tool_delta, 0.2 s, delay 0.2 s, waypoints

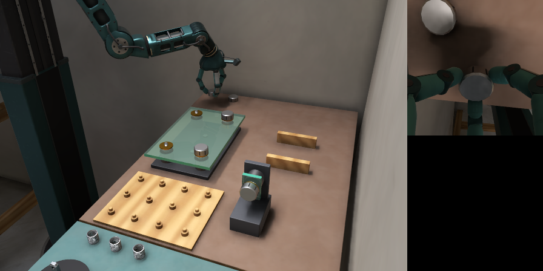R 19 565 1303, 0 100 0, -70 0 -71, 34, tips 0 -24 152, 23 13 152, -22 13 152. Base. Camera 619, -2 51 86, 100 3 0

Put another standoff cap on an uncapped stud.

R542585460500500469485t500516493i481488490m521488489 B500500500
